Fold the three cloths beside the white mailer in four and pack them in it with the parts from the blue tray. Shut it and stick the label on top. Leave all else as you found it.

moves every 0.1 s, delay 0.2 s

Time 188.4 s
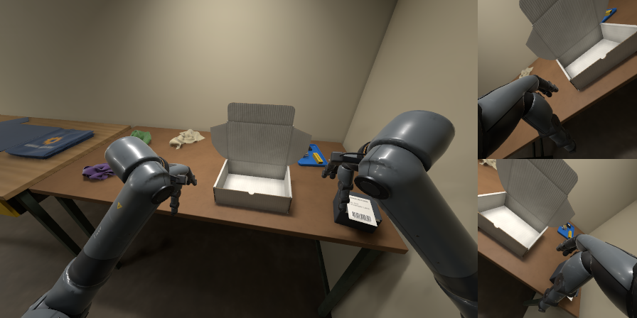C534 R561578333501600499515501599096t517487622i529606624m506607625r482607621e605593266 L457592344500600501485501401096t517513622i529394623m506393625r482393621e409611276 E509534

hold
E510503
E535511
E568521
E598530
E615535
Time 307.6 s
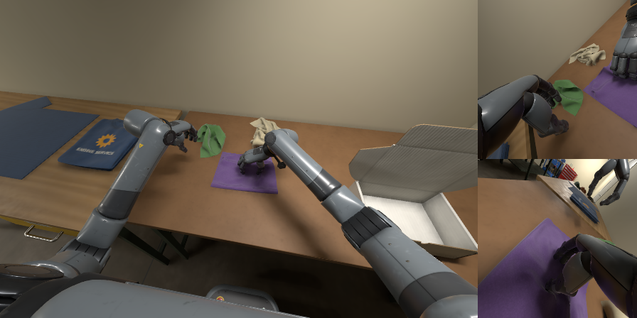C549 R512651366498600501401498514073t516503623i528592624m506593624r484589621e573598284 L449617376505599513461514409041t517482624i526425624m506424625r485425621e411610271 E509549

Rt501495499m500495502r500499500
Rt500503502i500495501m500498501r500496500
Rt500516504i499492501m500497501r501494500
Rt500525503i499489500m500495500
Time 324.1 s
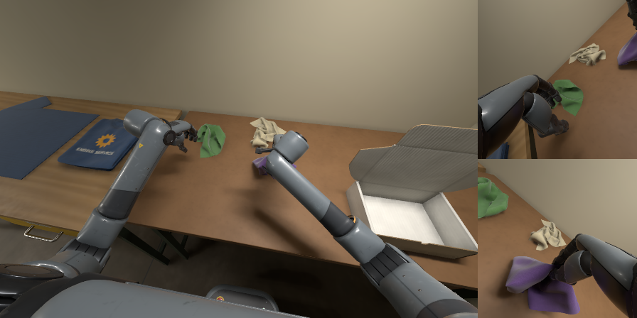C549 R535631365503599516514484598000t515537625i524553626m506553626r487548621e582610264 L449617376505599513461514409041t517482624i526425624m506424625r485425621e411610271 E509549

R497514477504500500500e507507477
R497513478504500499500
R497512478504500499500
R497512479504500499500
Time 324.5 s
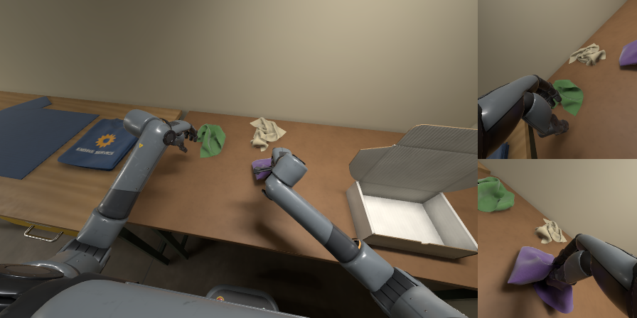C549 R534636355503597523514477596000t516537625i524553626m506553626r487548621e585614253 L449617376505599513461514409041t517482624i526425624m506424625r485425621e411610271 E509549

R497512478504500499500
R497511478504500500500
R496511477504500500500
R496511477504500499500e505501478
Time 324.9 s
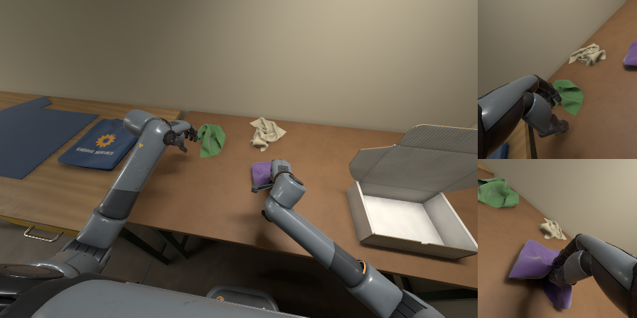C549 R533640347504596528514472595000t516537625i524553626m506553626r487548621e586616243 L449617376505599513461514409041t517482624i526425624m506424625r485425621e411610271 E509549

R497510477504500499500
R497509477503500500500
R497508477503500500500
R497506481503500499500
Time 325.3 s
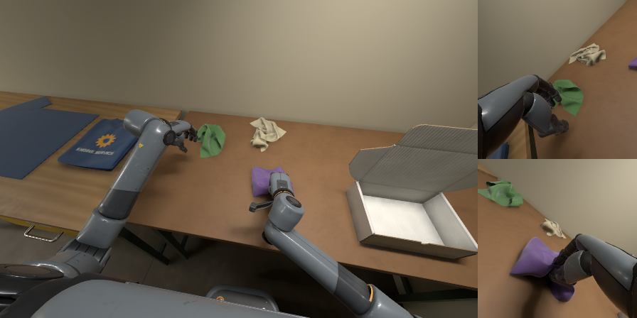C549 R531645337505594533513466593000t516537625i524553626m506553626r487548621e588616233 L449617376505599513461514409041t517482624i526425624m506424625r485425621e411610271 E509549

R498505486502500499500
R499503493501500500500
hold
R500500500
